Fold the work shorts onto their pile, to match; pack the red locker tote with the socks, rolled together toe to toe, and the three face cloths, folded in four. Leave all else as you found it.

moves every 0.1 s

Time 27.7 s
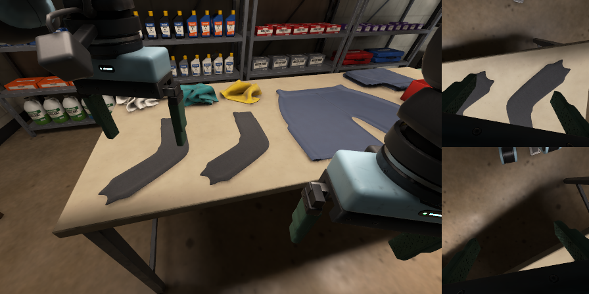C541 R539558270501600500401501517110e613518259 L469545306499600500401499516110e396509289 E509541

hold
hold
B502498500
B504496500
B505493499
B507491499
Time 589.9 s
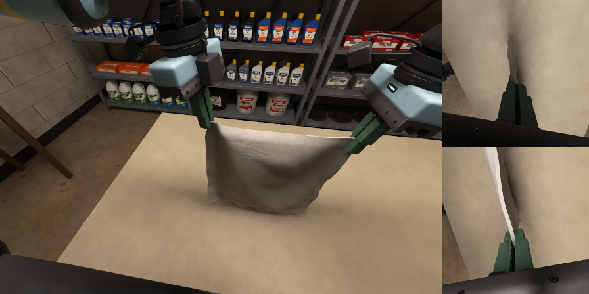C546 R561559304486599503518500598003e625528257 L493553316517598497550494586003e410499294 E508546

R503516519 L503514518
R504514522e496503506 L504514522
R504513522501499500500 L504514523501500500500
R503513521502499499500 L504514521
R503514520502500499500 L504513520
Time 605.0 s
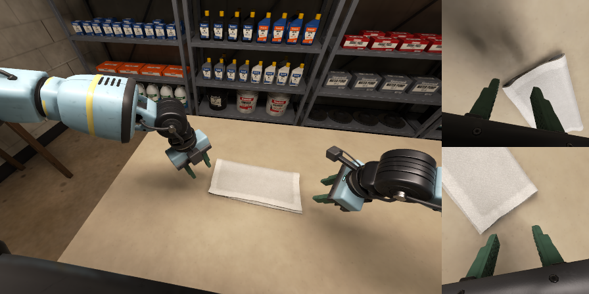C546 R573612313488592538562477575049e636553241 L484612332521598504581480556047e404530304 E508546

R501499502493511507500 L501499501501511500500
R502500502494513505500 L501500501500510500503
R501501501494513503500 L501500502501510501500
R500501502494513502500 L501500502501510502500
R499501503494514503500 L502501502501510501500
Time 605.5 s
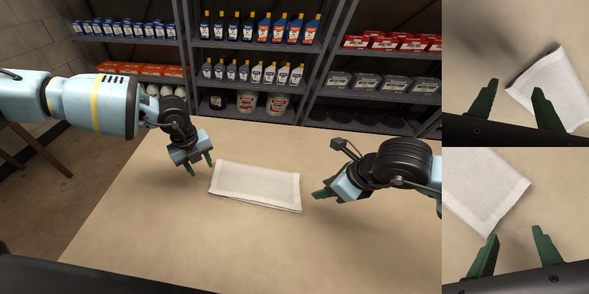C546 R574612314487595530580492560049e634553244 L484612332520598502590480539050e406531305 E508546

R499501503493514502497 L503501502501510501497
R498502503494514502500e494498512 L503502503501510501500
R497502504494514502500 L504502503501510501500e508500503
R496502504494514502500 L504503503501510501500
R495502504494514502500 L505502503502511501500
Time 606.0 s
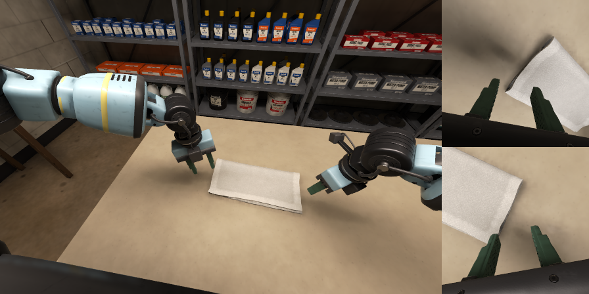C546 R572612315490597522593501537046e631552249 L486612334519598500596482521047e409531306 E508546

R495504504494514502500 L505504503501510502500
R494504505494514502500 L506504503501510502497
R493505505494513502500 L506505503501510501497
R493505504494513502497 L506506503501510501500
R492506504494514502497 L507506503501510501500
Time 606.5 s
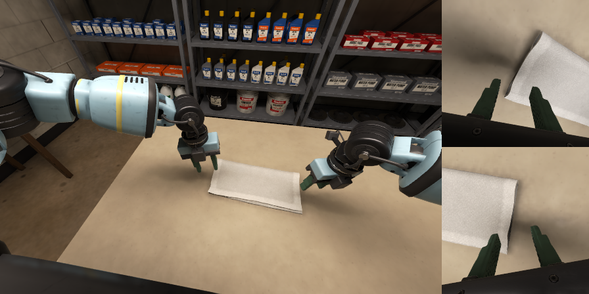C546 R569615318490599513599508512043e627554256 L489615335516599498599484502044e414534308 E508546

R492507505494514502500 L508507503501510501500
R491508505494514502500 L508507504501510501500
R491508505494514503500 L509508503501510501500
R492508505495512502500 L508508502501509501500
R493507504496509502500 L507507502501507501500
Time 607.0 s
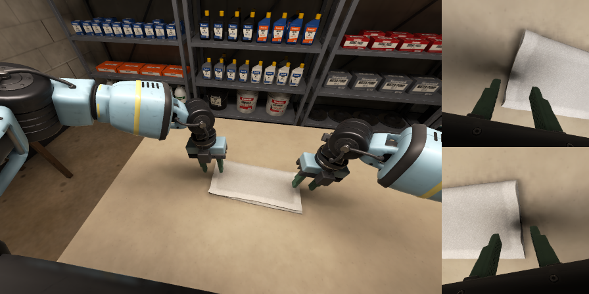C546 R565619320489599505598512486043e622557261 L494619337513599497598486483044e420537310 E508546

R494505503497507501500 L505504502501505501500
R496504502498505501500 L504504501501504500500
R498502501499503500500
hold
hold
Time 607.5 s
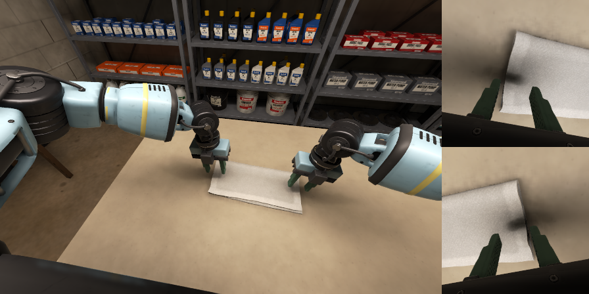C546 R563621321488599503597513477043e620558263 L495620337513599497596487477044e422538310 E508546

hold
R500502500 L500502500
R500505500 L500505500
R500508499 L500509499
R501509499 L500510499
R501509499 L500510499
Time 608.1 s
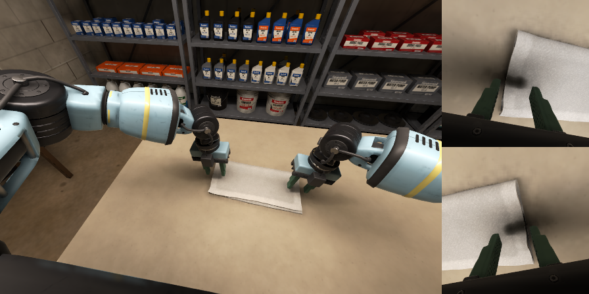C546 R563623321488599503597512477043e620560263 L495623337513599497596487477044e422540310 E508546

R501508499 L500510500
R501507499 L500508500
R501505499 L500505500
R500503499 L500502500
hold
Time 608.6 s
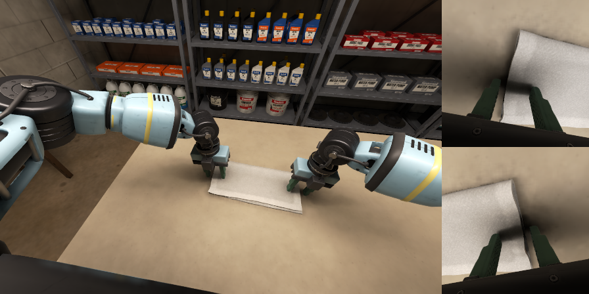C546 R563626321488599503597512477043e620561263 L495627337513599497596487477044e423542311 E508546

hold
hold
R500501500 L500502500
R500503500 L500504500
R500505500e500498501 L500505500
R500504500 L500504500
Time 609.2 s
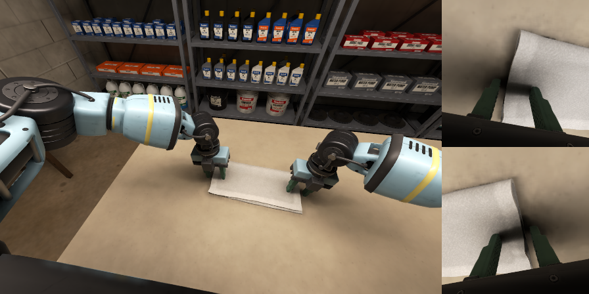C546 R563628321488599503597512477043e620561263 L495628337513599497596487477044e423543311 E508546

R500503501 L500504500
R500504501 L500504500
hold
hold
R500504500500500501496 L500503499499500500496
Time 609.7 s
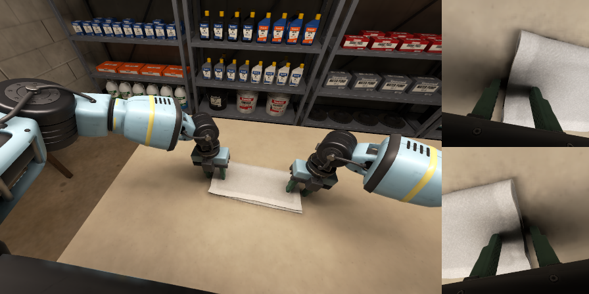C546 R563628321488599503597512477043e620561263 L495629337513599497596487477044e423543311 E508546

R499504500500500502491 L501503499499500499490
R497503501500500502500 L502503499e501499500
R496503501501500503491 L503503499500500498492
R495503501501500503500 L504503499499500497500
R497503501501500503496 L503502500499500497496
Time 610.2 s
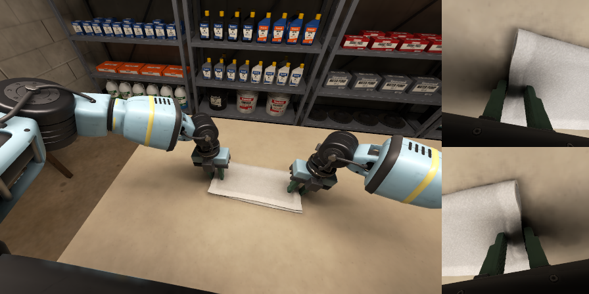C546 R562628321485599504596516477027e620561263 L496629337516599497596484477027e423543311 E508546

R496503501500500504500 L504503499499500496500
R497503501501500504496 L504503499499500496496
R496503501501500504500 L504503499499500496500
R497503501501500504497 L503503500499500496497
R497503501501500505500 L504503500499501496500
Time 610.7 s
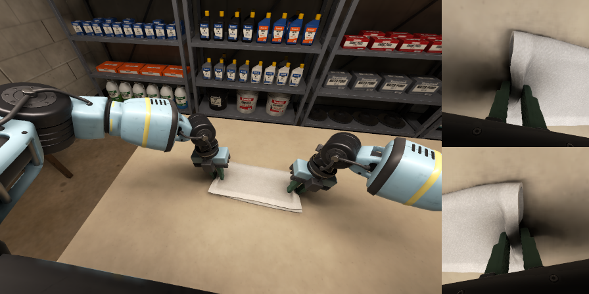C546 R561628321479598505595521478017e621562261 L498629337521598495595478478018e421545311 E508546

R497503501501500504497 L503503500499500496497
R497504501501500504500 L504503500499500496500
R497503501501500504495 L502503500499500496494
R497504501500500504500 L503503500499500496500
R497503501500500503494 L501502500499500497497
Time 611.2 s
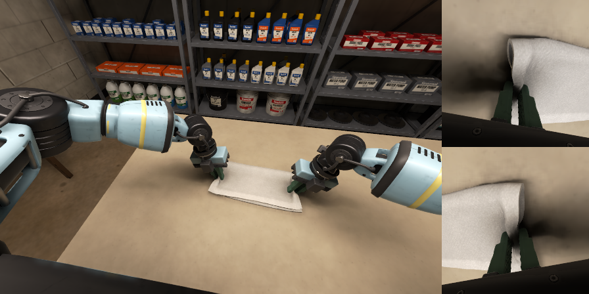C546 R560628322472596506593528478012e622563260 L499629336528596494593471478010e418547310 E508546

hold
R498503501501500501495
R498503501500500502495 L501502500500500499500
hold
hold
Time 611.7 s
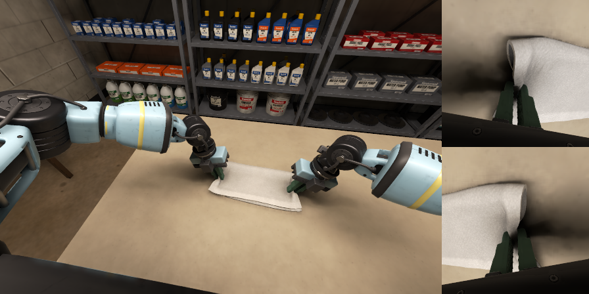C546 R559628322470595507593531478009e623564259 L499629336530595493593469478008e418547310 E508546

hold
R499498500 L501498500
R498493500 L501492499
R498485499 L501484499
R497478499 L502478498
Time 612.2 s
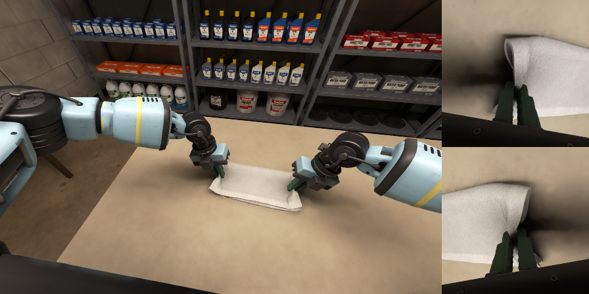C546 R558624321470595507593531478008e623563259 L500624335530595493593469478007e417545309 E508546

R497474499 L503474497
R496473499 L504473497
R495472499 L504471497
R495471500 L504471497
R495471500 L504471496e499482498
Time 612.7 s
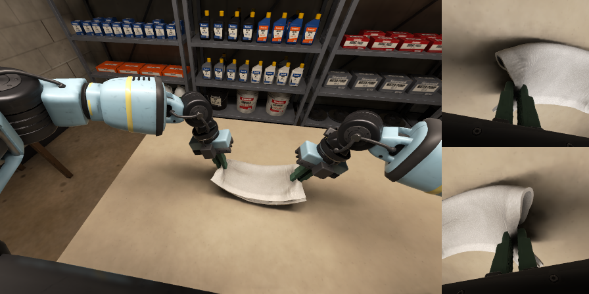C546 R556609321470595507593531478008e623557260 L502609334530595493593469478007e416538309 E508546

R496472499 L504472496e500482498
R497471499 L503472497
R498472498 L502472497
R498472498500499500500 L501471496
R498471498e500484502 L501472496500499500500
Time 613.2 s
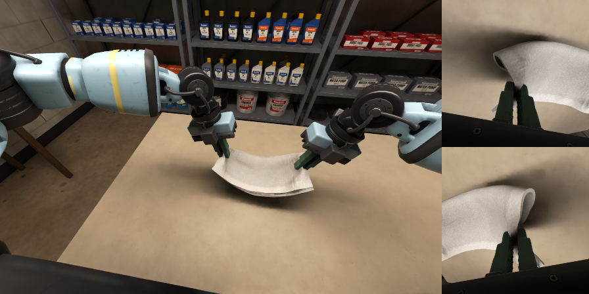C546 R555593320470595507593531479008e623551261 L503594332530595493593469479007e415529308 E508546

R498471498 L501472496
R498472498 L501472496
R498476498 L500475496
R499480499500499500500 L499480497
R500485499 L500485498
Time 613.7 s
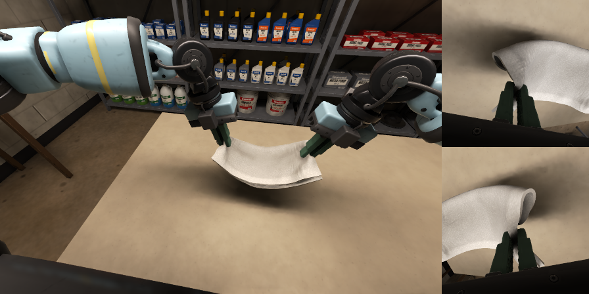C546 R554581319470595507593531480008e623544262 L503582330530595494593469479007e414523306 E508546

R500489499 L500489499
hold
R500498500
L500500500
hold
hold
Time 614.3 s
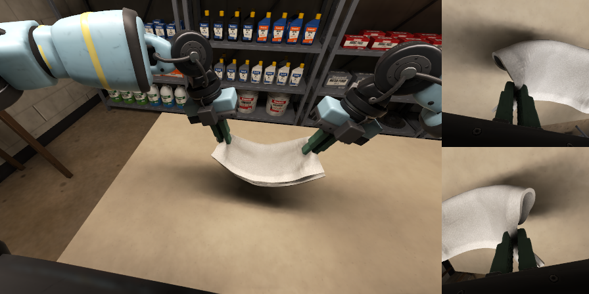C546 R554578319469595507593531480008e623543262 L503579330530595493593469479007e414522306 E508546

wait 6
B500499500
B500498500
R500500500 B499497500
B499495500
B499494500
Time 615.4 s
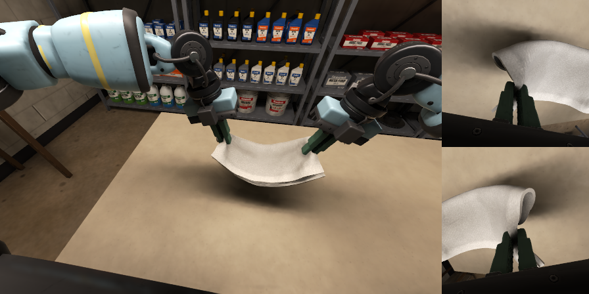C546 R554578319470595507593531480008e623543262 L503579330530595493593469479007e414522306 E508546

B499493500
B499492500
B499490500
B499489499
B498488499
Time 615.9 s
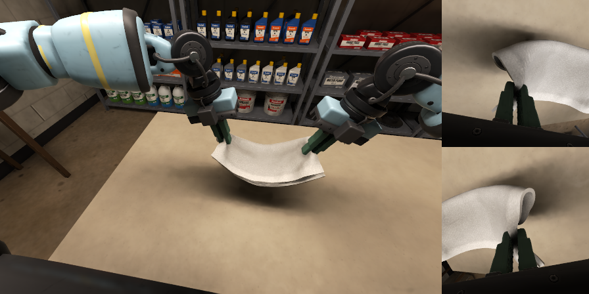C546 R554578319470595507593531480008e623543262 L503579330530595493593469479007e414522306 E509546

B498486500
B498485500
B498484500
B497483499
B497482499
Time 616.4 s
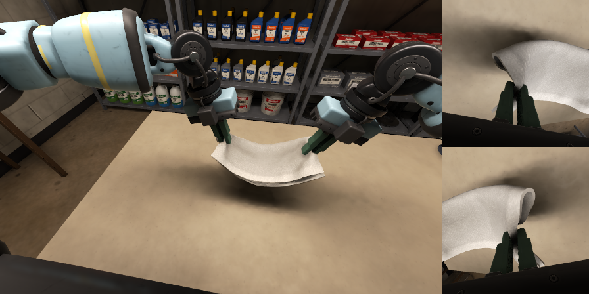C546 R554578319470595506593531480008e622543263 L503579330530595493593469479007e413522306 E508546

B497480500
B497479500
B497478500
B497477499
B497476499
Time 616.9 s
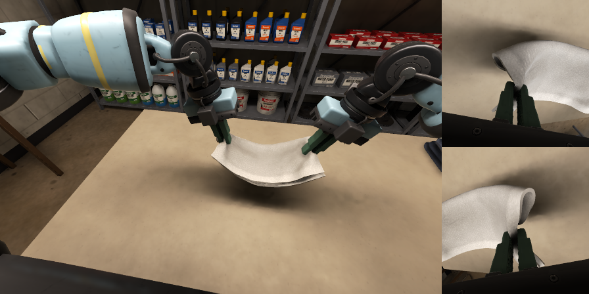C546 R554578319470595507593531480008e623543262 L503579330530595493593469479007e414522306 E508546

B496475499
B496474500
B496473500
B496472499
B496471499
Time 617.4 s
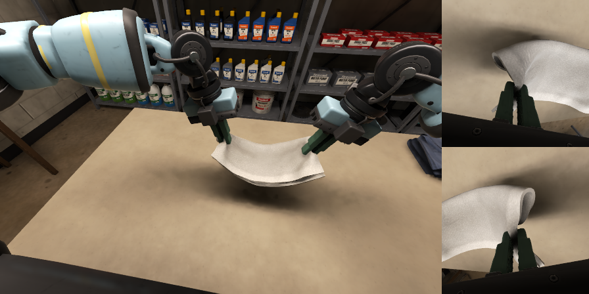C546 R554578319470595507593531480008e621543263 L503579330530595493593469479007e413522306 E508546

B496470499
B496469500
B495468499
B495468499
B495467499
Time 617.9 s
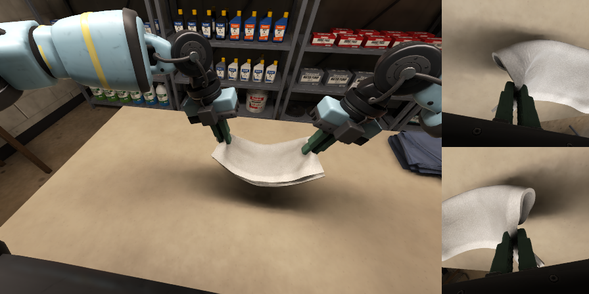C546 R554578319470595507593531480008e623543262 L503579330530595493593469479007e414522306 E508546

B495466500
B495465499
B495464499
B495463499
B495463499
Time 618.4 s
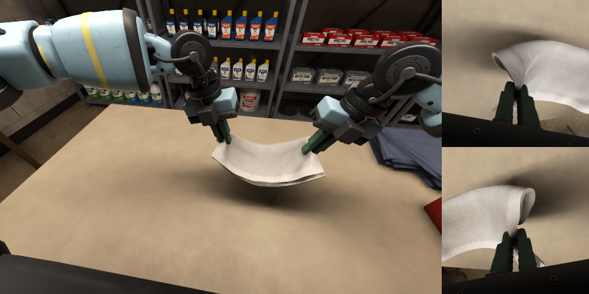C546 R554578319470595507593531480008e621543263 L503579330530595493593469479007e412522306 E508546

B495463499
B495462499
B494461500
B494461499
B494460499
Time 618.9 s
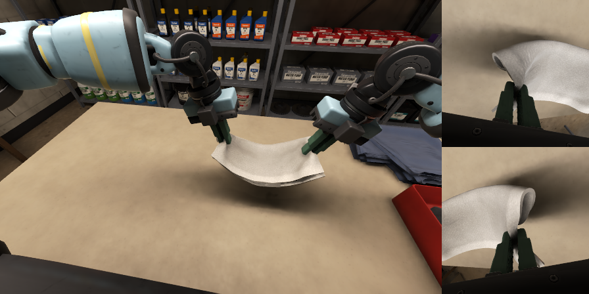C546 R554578319469595507593531480008e621543263 L503579330530595494593469479007e412522306 E508546

B495460499
B495459499
B494459499
B494459499
B494459499
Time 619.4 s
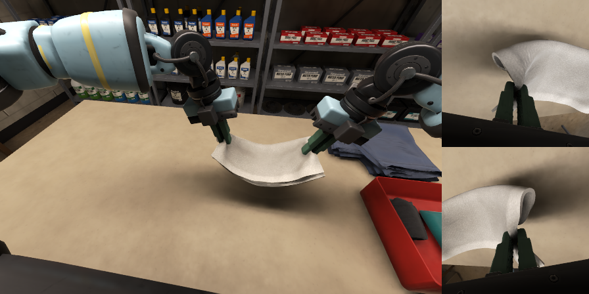C546 R554578319469595507593531480008e621543263 L503579330530595494593469479007e412522306 E508546

B494459499
B494458499
B494458499
B494458499
B494458499
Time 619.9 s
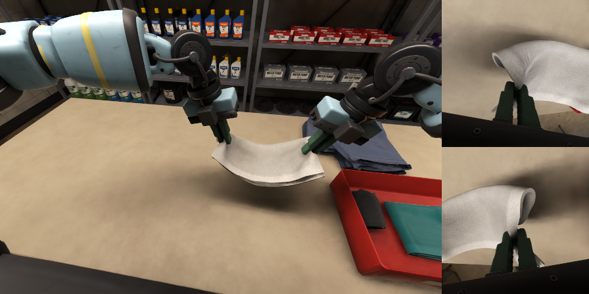C546 R554578319469595507593531480008e620543263 L503579330530595493593469479007e412522306 E508546

B494458499
B494458499
B494458500
B494458500
B494458499
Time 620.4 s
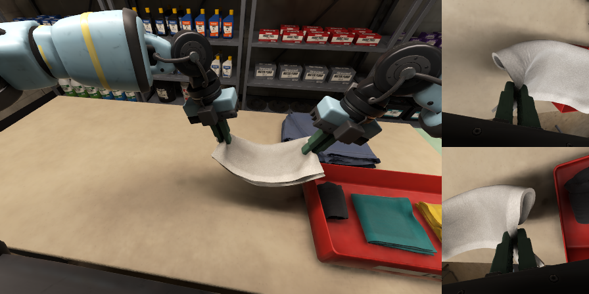C546 R554578319470595507593531480008e621543263 L503579330530595493593469479007e412522306 E508546

B494458498
B494459499
B494459499
B494459499
B494460499
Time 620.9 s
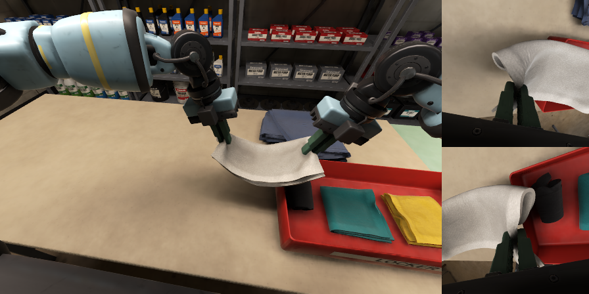C546 R554578319470595507593531480008e621543263 L503579330530595493593469479007e412522306 E508546

B495460499
B495460499
B494461499
B494462500
B495462500
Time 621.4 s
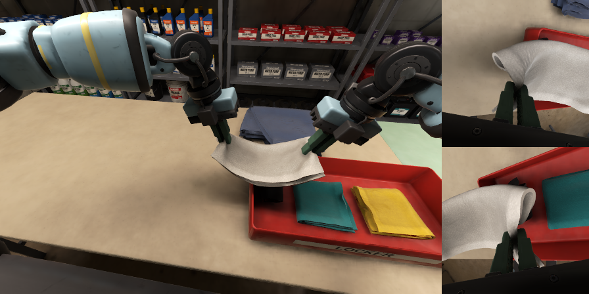C546 R554578319469595507593531480008e621543263 L503579330530595494593469479007e412522307 E508546

B495462499
B495463499
B495464499
B495464499
B494465499
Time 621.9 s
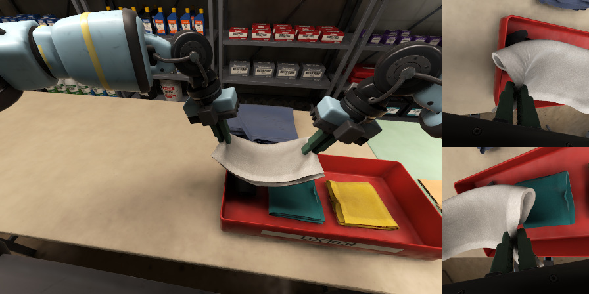C546 R554578319469595507593531480008e623543262 L503579330530595493593469479007e414522306 E508546

B495466499
B495467499
B495468499
B496468500
B496469500
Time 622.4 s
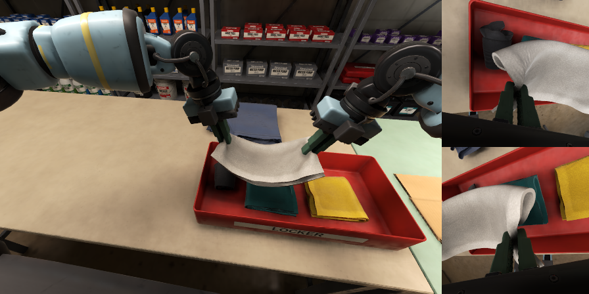C546 R554578319470595507593531480008e623543262 L503579330530595494593469479007e414522306 E508546

B496470499
B496471499
B496472499
B496473500
B496474500
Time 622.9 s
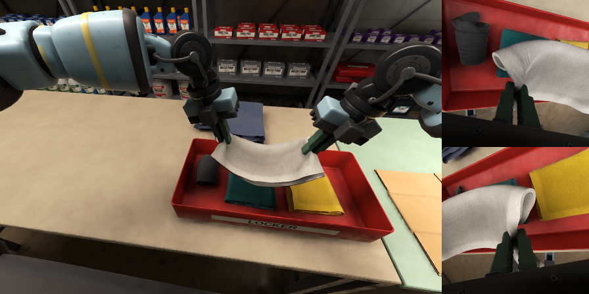C546 R554578319469595507593531480008e623543262 L503579330530595493593469479007e414522306 E508546

B496475499
B497476499
B497478499
B497479500
B497480500
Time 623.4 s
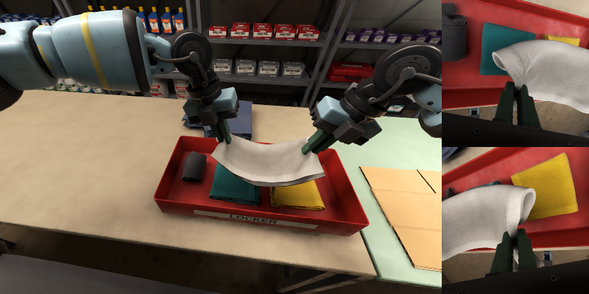C546 R554578319469595507593531480008e622543263 L503579330530595493593469479007e413522306 E508546

B497480500
B497482499
B498483499
B498484500
B498485500
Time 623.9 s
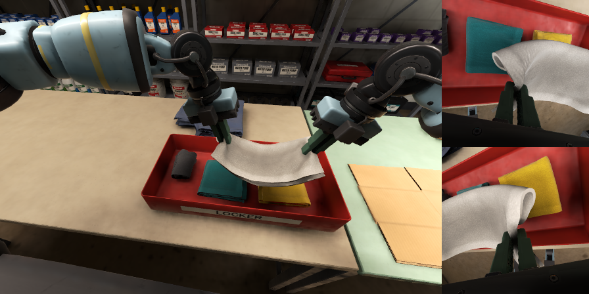C546 R554578319469595507593531480008e623543262 L503579330530595493593469479007e414522306 E508546

B498487500
B498488500
B498489500
B499491499
B499492499
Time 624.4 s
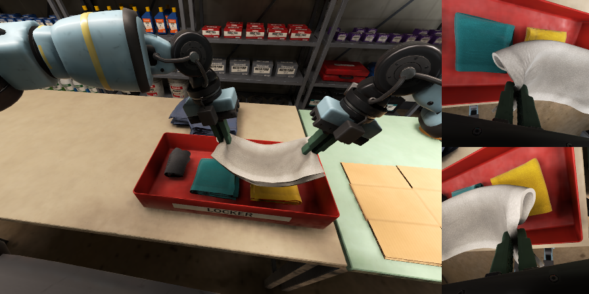C546 R554578319469595507593531480008e622543263 L503579330530595494593469479007e414522306 E508546

B499493500
B499494500
B499496500
B500497500
hold
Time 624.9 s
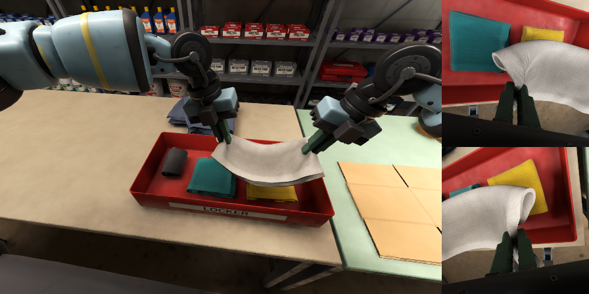C546 R554578319469595507593531480008e623543262 L503579330530595494593469479007e414522306 E508546

hold
hold
hold
R500500500
hold
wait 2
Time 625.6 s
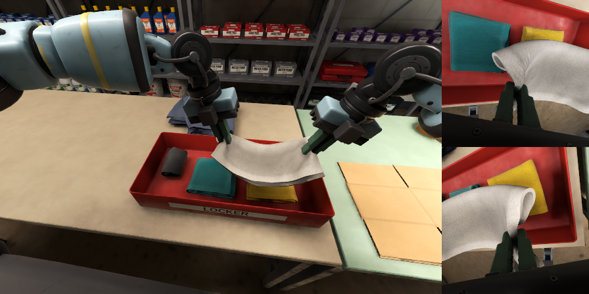C546 R554578319469595507593531480008e623543262 L503579330530595493593469479007e414522306 E508546

R503499501 L504502500
R506497503500499500500 L509504501500499500500
R510496504 L514507501500498500500
R513495505500498500500 L517510502500498500500
R514495506500498500500 L519513502500498500500
